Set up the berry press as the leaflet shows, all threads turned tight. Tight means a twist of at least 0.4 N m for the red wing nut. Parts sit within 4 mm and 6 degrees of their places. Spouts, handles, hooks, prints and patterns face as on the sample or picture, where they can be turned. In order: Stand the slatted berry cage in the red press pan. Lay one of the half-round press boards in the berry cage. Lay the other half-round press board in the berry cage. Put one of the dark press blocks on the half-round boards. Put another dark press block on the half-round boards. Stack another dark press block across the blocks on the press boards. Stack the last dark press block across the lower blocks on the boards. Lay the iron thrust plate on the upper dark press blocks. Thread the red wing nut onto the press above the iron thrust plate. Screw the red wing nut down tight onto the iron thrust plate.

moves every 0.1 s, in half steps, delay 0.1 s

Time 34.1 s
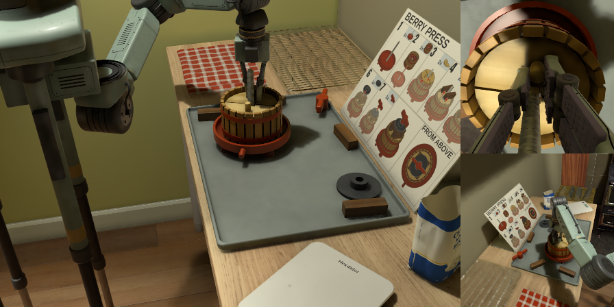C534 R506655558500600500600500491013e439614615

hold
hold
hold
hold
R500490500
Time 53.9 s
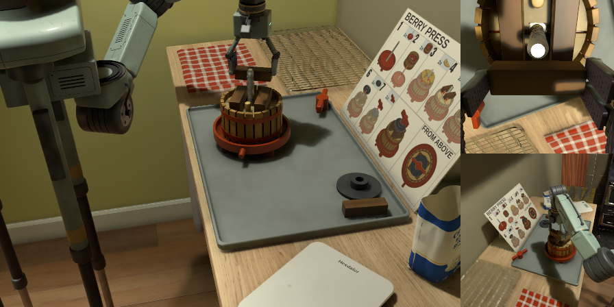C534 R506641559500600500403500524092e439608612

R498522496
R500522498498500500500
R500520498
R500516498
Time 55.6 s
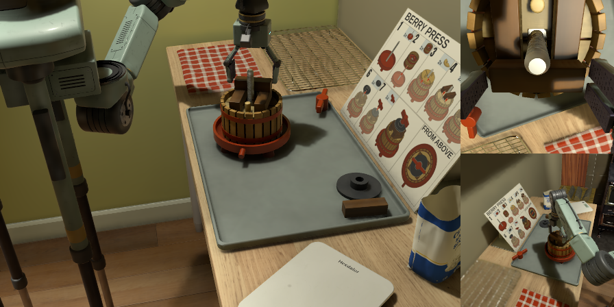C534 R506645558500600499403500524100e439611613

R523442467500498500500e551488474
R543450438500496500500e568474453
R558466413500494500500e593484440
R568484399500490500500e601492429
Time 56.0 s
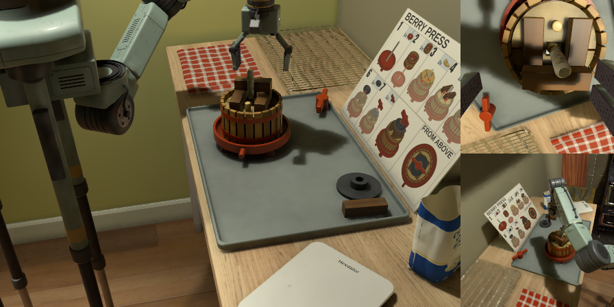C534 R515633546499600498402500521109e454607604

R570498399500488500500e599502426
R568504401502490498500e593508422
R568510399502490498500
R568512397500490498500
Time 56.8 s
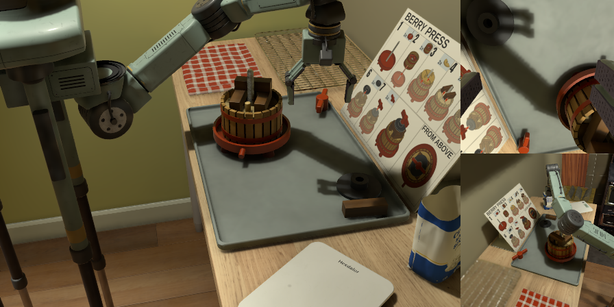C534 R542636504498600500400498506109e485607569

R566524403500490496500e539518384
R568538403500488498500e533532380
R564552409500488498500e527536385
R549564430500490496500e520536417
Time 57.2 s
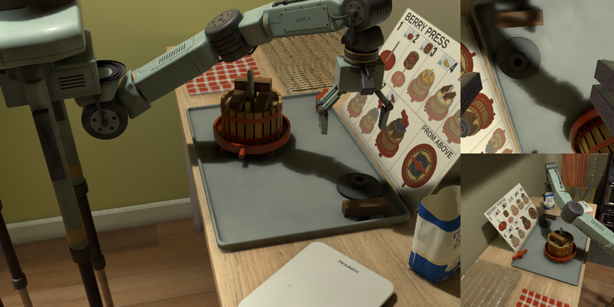C534 R558643481498600500400498497109e495613537

R534570452500492496500
R521558477
R510540492500496498500
R502520500
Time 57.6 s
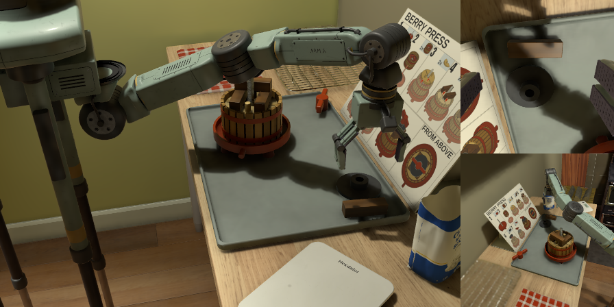C534 R563654474499600500400499493109e497619530

hold
hold
hold
hold
Re496486496
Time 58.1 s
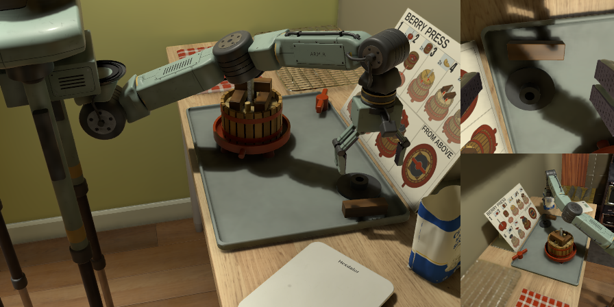C534 R563656474500600500400500492109e497620532

Re490474494
Re488472495
Re488472493
Re486472491
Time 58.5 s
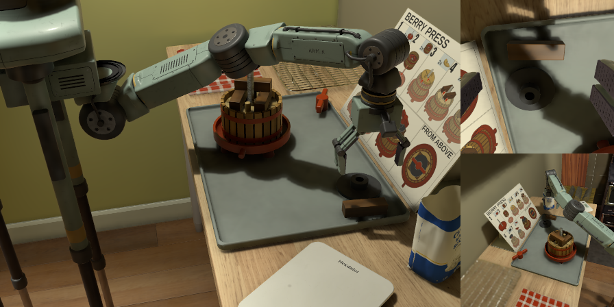C534 R563656474500600500400500492109e496616531

Re488476491
hold
hold
hold
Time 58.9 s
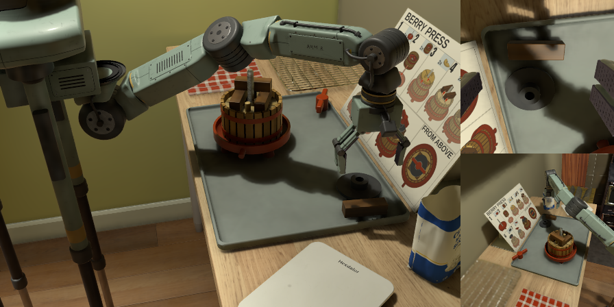C534 R563656474500600500400500492109e493611529

hold
R500512500
R502526500
R502546500e513522519
R500560500e519534529
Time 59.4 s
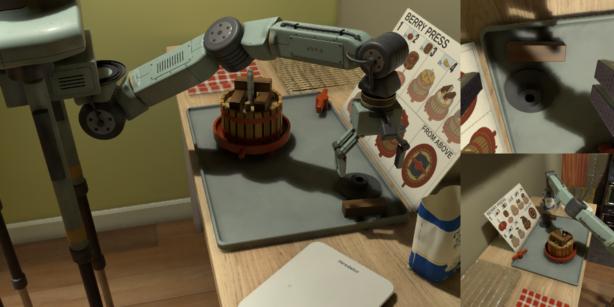C534 R563660474500600500400500492109e494614532

R502562500e519536529
R500560500e519538525
R500556500500502498500e515532521
R500554500
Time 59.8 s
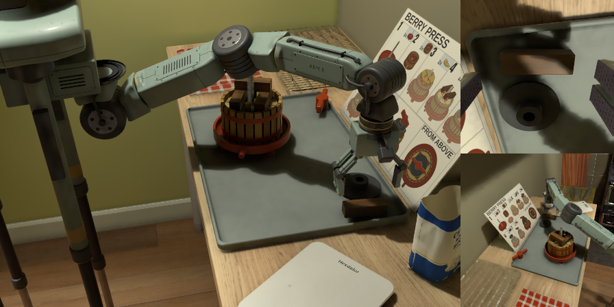C534 R563672474500600500400500492109e498620536

R500544500500500500500
R500528500500500500471
R500514500
R500506500
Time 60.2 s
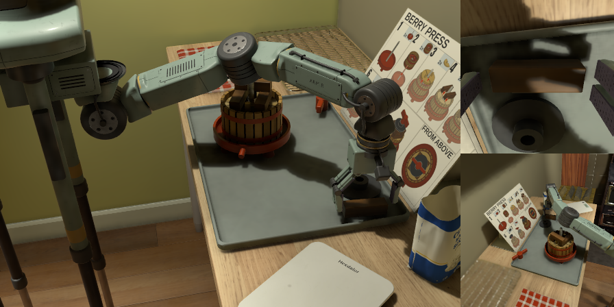C534 R563681474501600500400501493107e499624539

hold
hold
hold
hold
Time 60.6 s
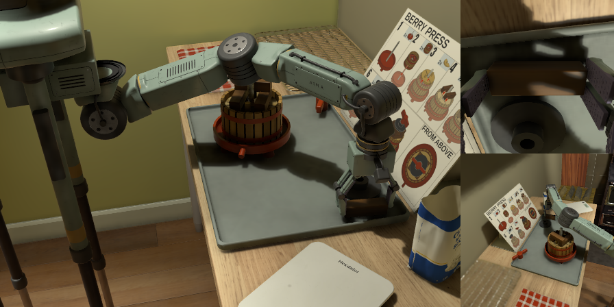C534 R563682474501600500400501493092e499624539

hold
R500488500
R498472502
R490452508
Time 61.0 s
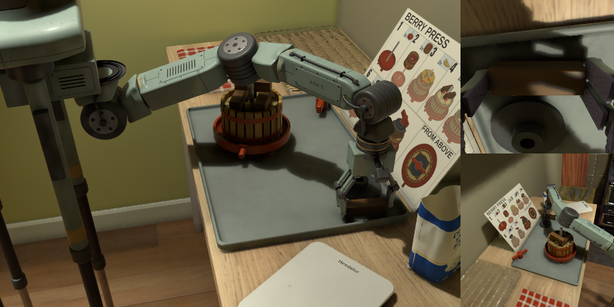C534 R563681474501600500400501493092e499624539

R479440523500502500500
R460438546500504500500e483468563
R439444567500508502500e482484595
R428446583500510502500e473482609
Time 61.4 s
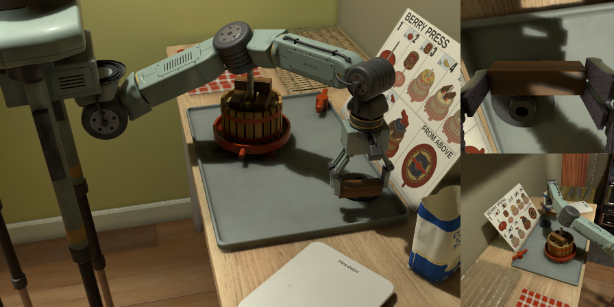C534 R557668481501600500400501495092e496618552

R424452587500512502500e463480608
R422458586500512502500e465496604
R422462586502512504500
R422464588502512504500
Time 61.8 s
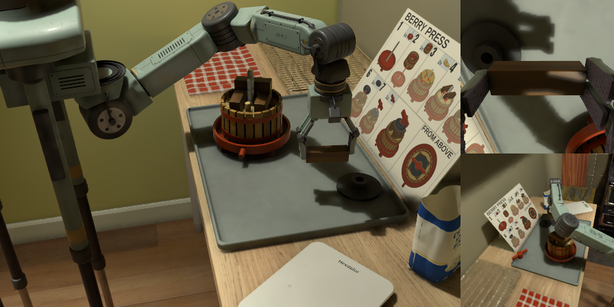C534 R542659497502600500400502503092e489615570

R422464586500514504500
R422464586500514502500
R422464588500512502500e431494577
R422464588502512504500e427496573
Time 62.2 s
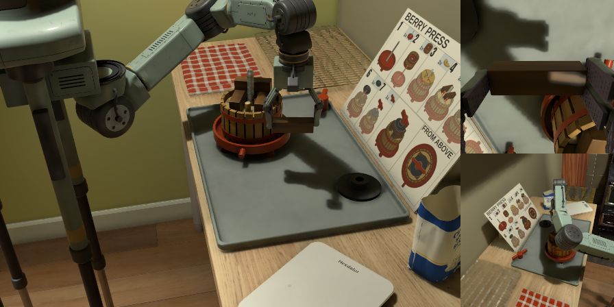C534 R525651516502600500401502513092e477614589

R422462588502512504500e423498567
R429466579500512502500e422494557
R439472567500510502500e432500547
R456480548500508502500e455504532
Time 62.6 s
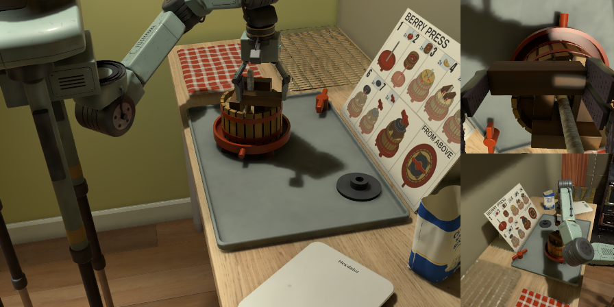C534 R507643536501600500402501522092e457613607

R471488531
R489494515500502502500
hold
hold
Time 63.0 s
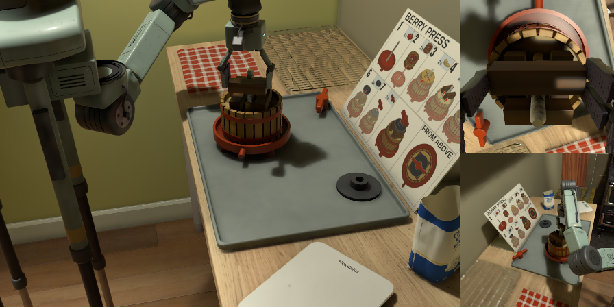C534 R502640542501600500403501525092e453614609

hold
R500510502
R500518506498500502500
R500524506
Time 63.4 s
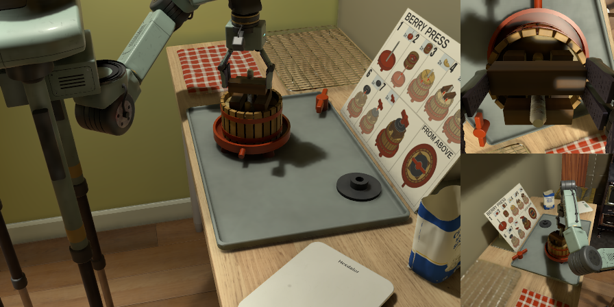C534 R502642542500600500403500525092e453616610

R500524504
R500520502
R500516500
R500508500
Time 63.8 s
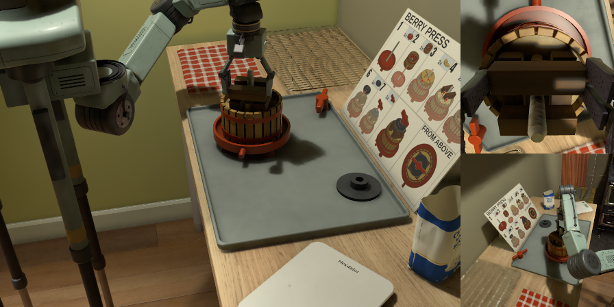C534 R502646543499600499403500525092e453618611

hold
hold
R500502500500498502510
R500502500500498502508
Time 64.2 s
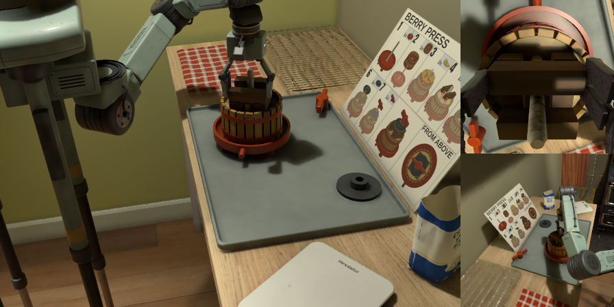C534 R502647543500600499403500525092e453618612

R500502500500500500500
hold
hold
hold
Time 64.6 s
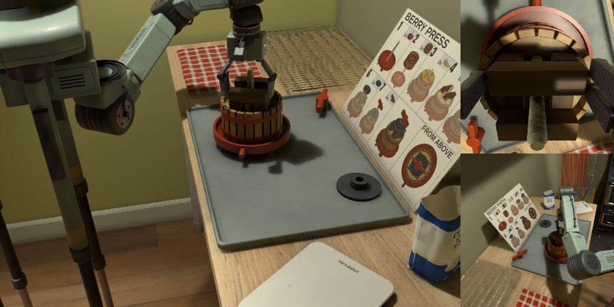C534 R502647543499600499403500524100e453618612

R500488500
R502474500500500500460
R512458491500502500460
R527450479500502500460
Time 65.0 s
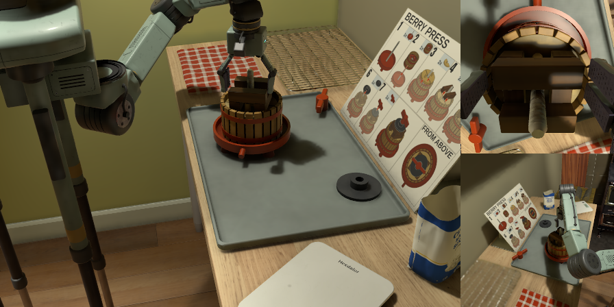C534 R503642542499600499403500525093e454616610

R554464458500506500465
R579490440500508500500
R591512432500510500500
R591524430500512498500
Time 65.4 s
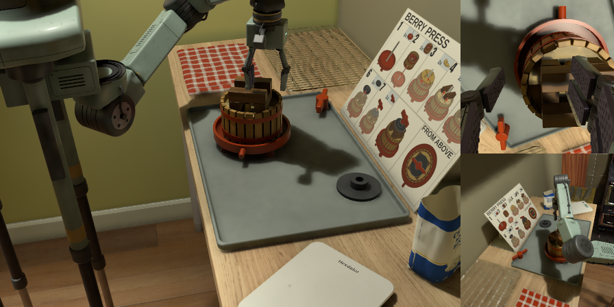C534 R519638531498600499405499530059e468612597

R591532432500512496500e569504429
R591536432500512498500
R591538430500512498500
R593540428500512496500
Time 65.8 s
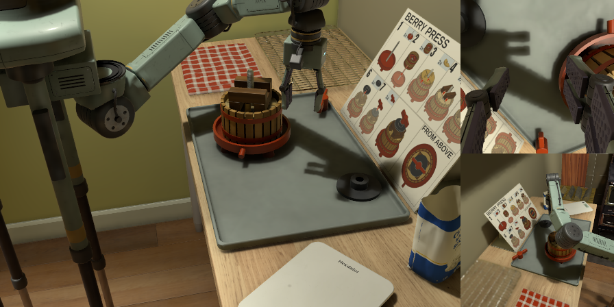C534 R538645516498600499408499538058e483614581

R593540430502512496500
R591540432502512496500e550520406
R583536438500512496500e542518408
R570530449500510498500e530520419
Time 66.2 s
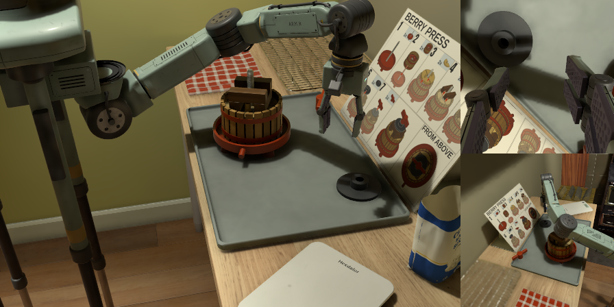C534 R555652503499600500411499545058e492618565

R548522464500506498500
R529514477500504496500
R516508489
hold
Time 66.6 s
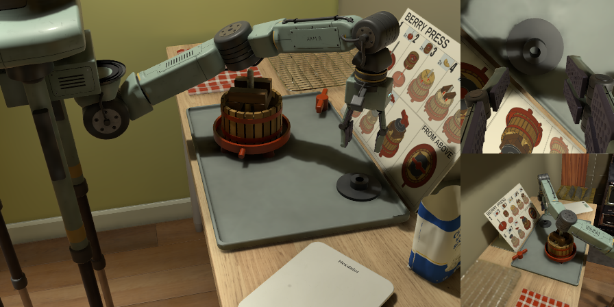C534 R564656496500600500413500549058e497622551

hold
hold
hold
Re492480498
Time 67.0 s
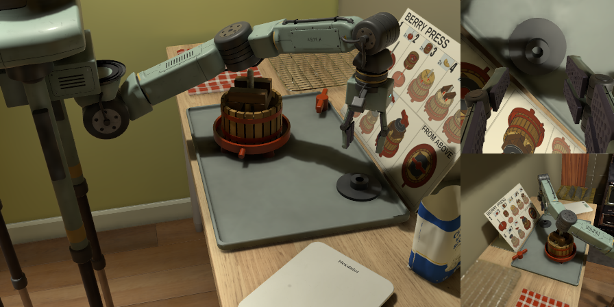C534 R564656496500600500413500549058e497622551

Re486462495
Re482456493
Re482458491
Re481458487
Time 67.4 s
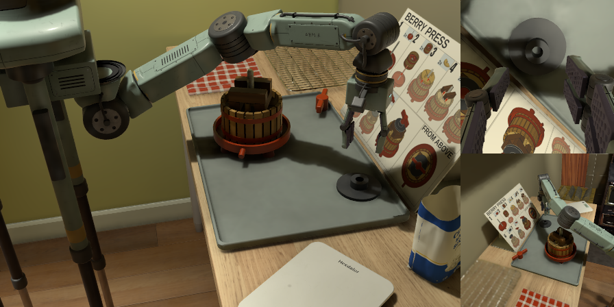C534 R564656496500600500413500549058e494613550

Re481462485
Re485472487
hold
hold
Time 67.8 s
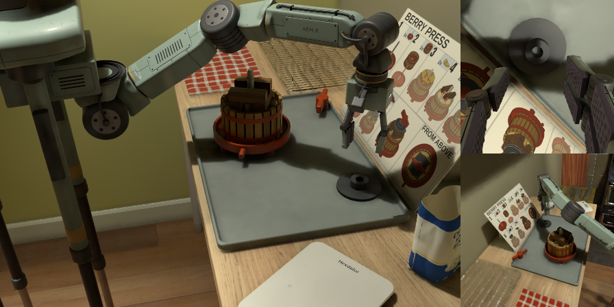C534 R564656496500600500413500549058e491608547

hold
R500512500
R500526500
R500546502e517528521
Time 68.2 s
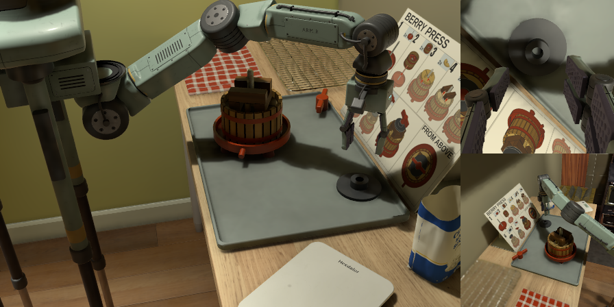C534 R564658496500600500413500549058e491608548

R500560502e523548533
R500564500e525554529
R500560500500502500500e521554525
R500556500e517548521
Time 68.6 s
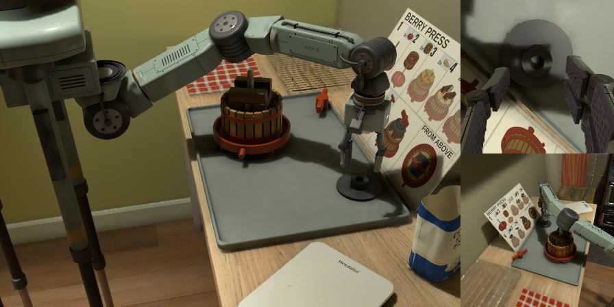C534 R564672496500600500413500550058e496619555

R500552500e513538515
R500540500e506522510
R500526500500500500470
R500514500
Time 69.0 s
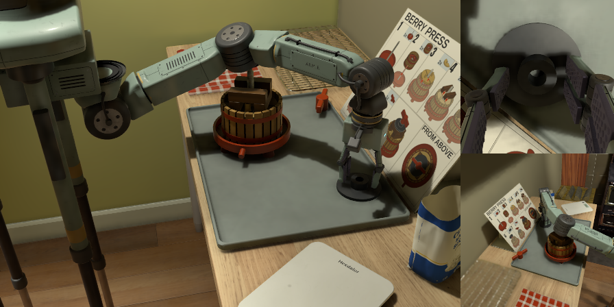C534 R564680496500600500414500550057e498625557

R500510500
hold
hold
hold
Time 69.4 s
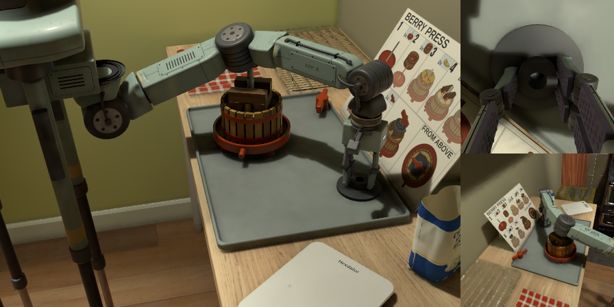C534 R564681496501600500414501550039e498625557

R500496502
R500480502
R496452506
R491424514
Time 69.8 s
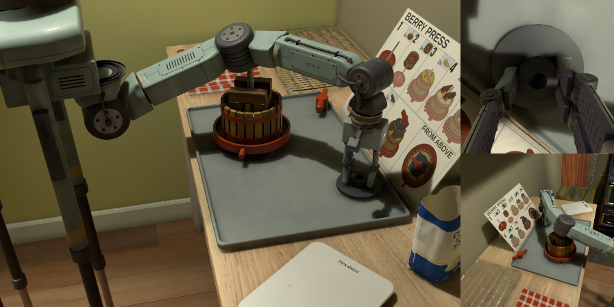C534 R564677497500600500413500550039e497624557

R474408535
R458410554
R449420566e463468568
R443426573e457472572
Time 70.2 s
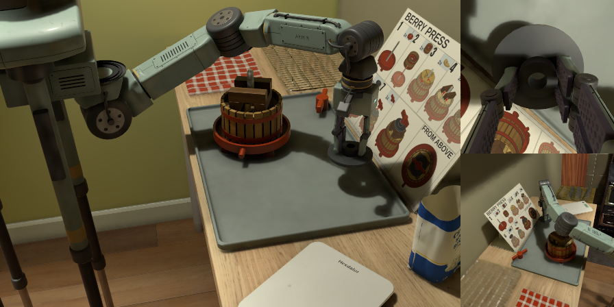C534 R558660505501600500413501550039e493617563

R441434577e459486574
R438436581e457490574
R440442581e451486568
R438442583e441480565
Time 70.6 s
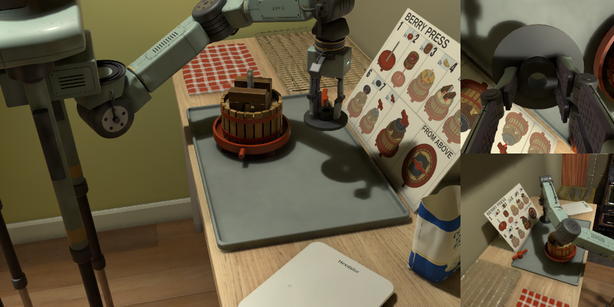C534 R543645524501600500413501550039e480612583

R438446581e439480559
R436444583500500502500e434480557
R433446579e436484551
R429448575e434486549
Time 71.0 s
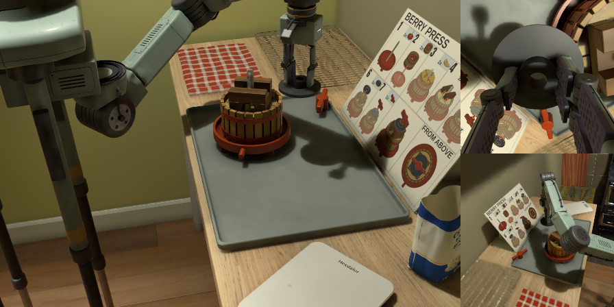C534 R532635539501600500413501550039e470609593

R421450570500500502500e430488547
R416458558e430492543
R415476534e436498539
R424496505e451500528
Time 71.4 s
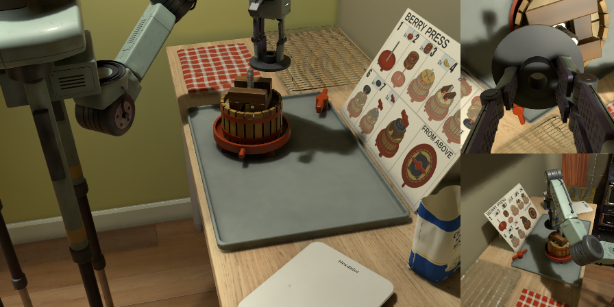C534 R512625553501600500413501550039e452607605

R447508488
R469510485
R488506491
hold
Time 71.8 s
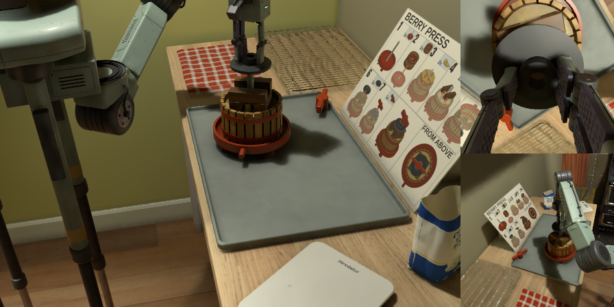C534 R504627551500600500413500550039e447607608

R500498498
hold
hold
R500504498500500498500
R500510496
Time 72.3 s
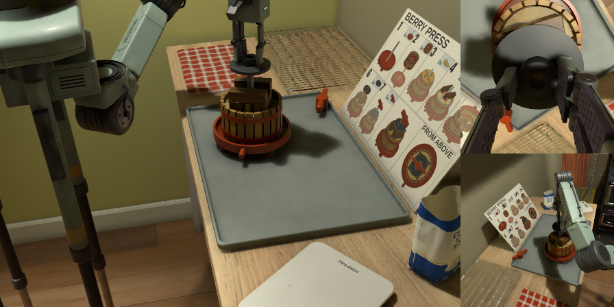C534 R504627551500600500413500550039e448607608

R500514498500500498500
R498518500
R498526500
R500532500
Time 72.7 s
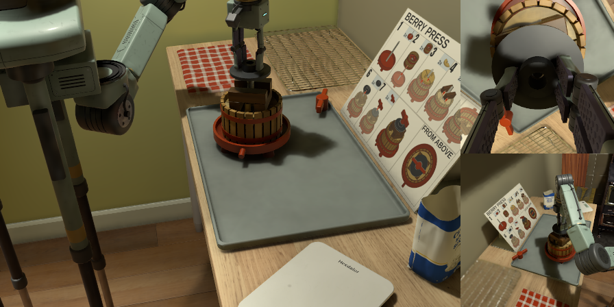C534 R504631550501600500413501550039e447609609

R500530500
R500524500
R500518500
R500514500
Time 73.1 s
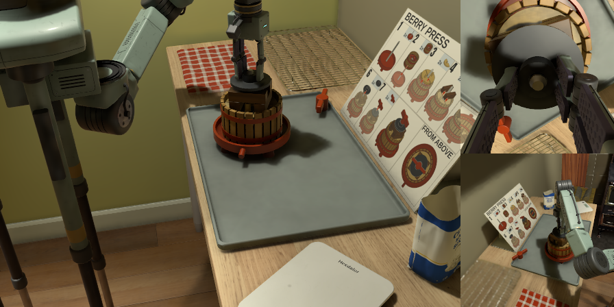C534 R504638550501600500413501550039e447613611

hold
hold
R500502500500500500511
hold
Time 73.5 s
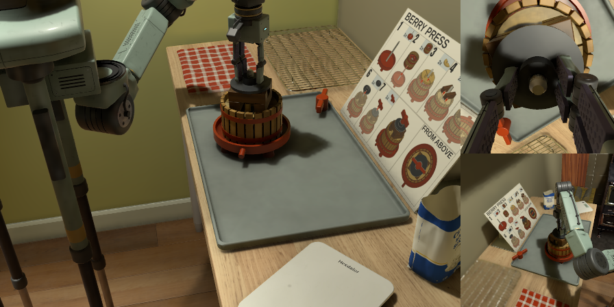C534 R504639550501600500413501550040e447613611

hold
hold
hold
hold
R500486500
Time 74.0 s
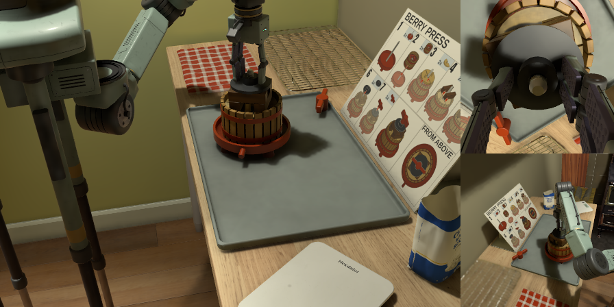C534 R504639550501600500413501550050e447613612

R502470500
R504450502500500500503e499474484
R512444507500498500503e501470480
R533466527500496500503
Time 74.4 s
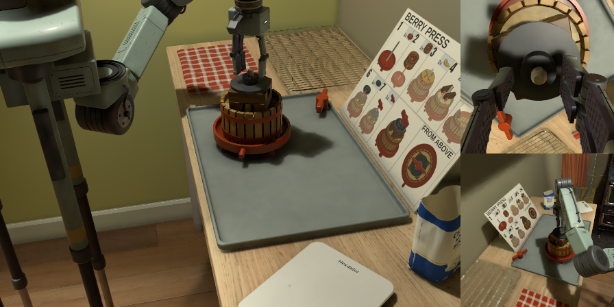C534 R505633550501600500413501550050e447610610

R558498545500494500500
R573534559500492500500
R581556564500492500500
R583568564500492500500e524538509
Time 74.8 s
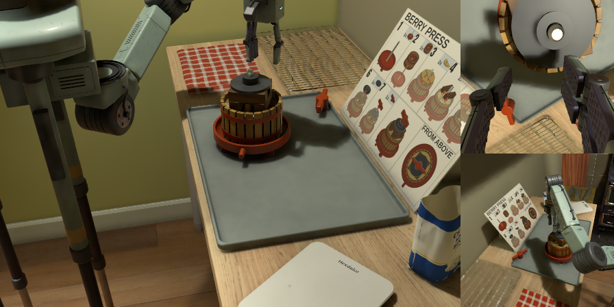C534 R515631559500600500411500546053e451611608

R581572562502490498500e524534505
R581576562502490498500e528538503
R579576563500490498500e532538501
R579576563500490498500
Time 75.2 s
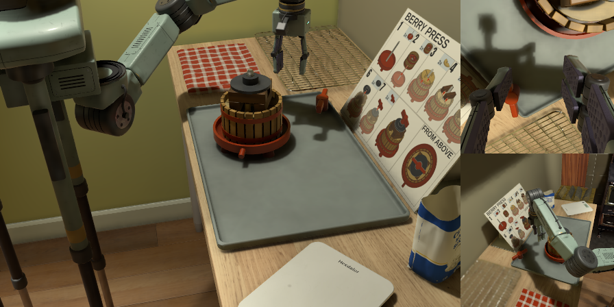C534 R533646573500600500408500540053e457619609

R579576563502490498500
R573572555502492498500
R562560547502492498500
R546544536502494498500
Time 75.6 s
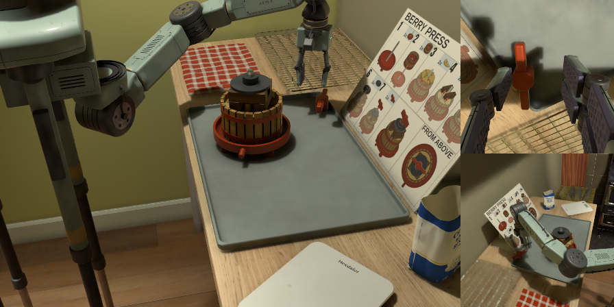C534 R549662586499600499406500534053e466628608

R527528521502496498500e512508493
R512512507
hold
R500500500500500500500
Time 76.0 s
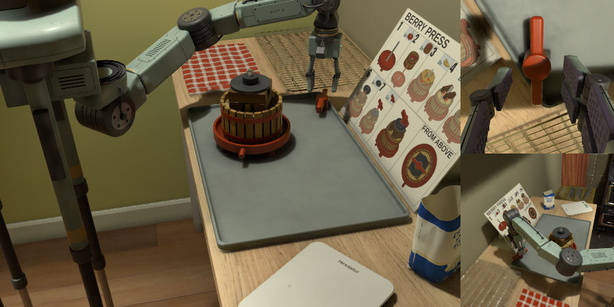C534 R556669591500600500405500530053e470630606

hold
hold
R500510500
R500524500
R500538500
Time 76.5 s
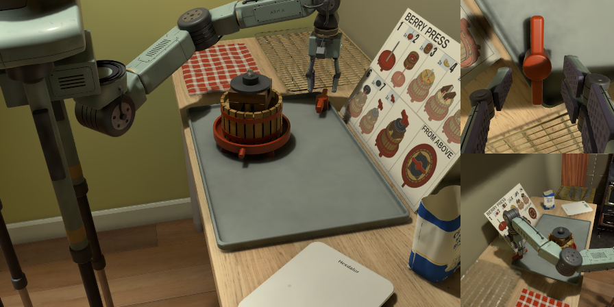C534 R556670591500600500405500530053e470632606

R502546500
R502540500
R500528500500500500471
R500514500
